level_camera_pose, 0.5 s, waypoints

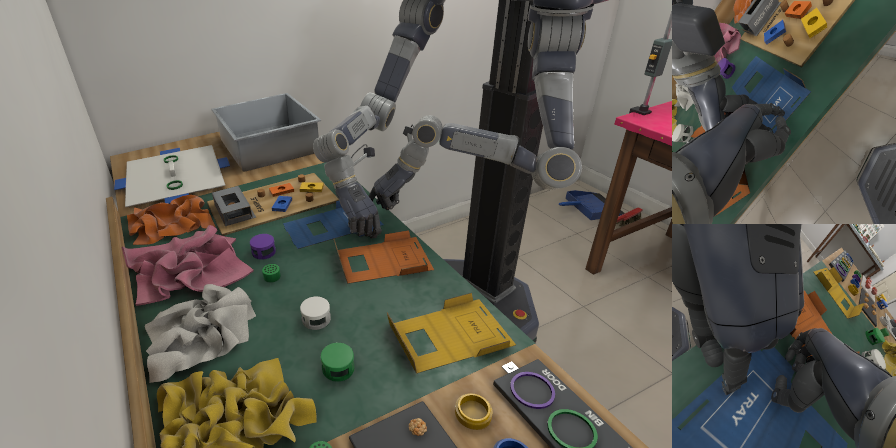R 25 706 1001, -5 100 6, 59 8 -80, 14, tips 17 27 107, 17 69 108, 6 44 74, -10 40 66, -21 39 60. L 108 685 1074, 15 99 3, 98 -16 11, 0, tips 33 -78 95, 30 -113 120, 5 -40 64, -10 -37 59, -22 -38 54. Base. Camera 1523, -4 56 83, 100 6 0
R506676500495600506559508420014t500500500i500500500m500500500r500500500l500500500 L527671518515599503598484511000t500500500i500500500m500500500r500500500l500500500 B500500500

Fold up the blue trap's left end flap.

R506676501495600507559509420012i501496500 L528674518523597503597477511000i498507503m500499500
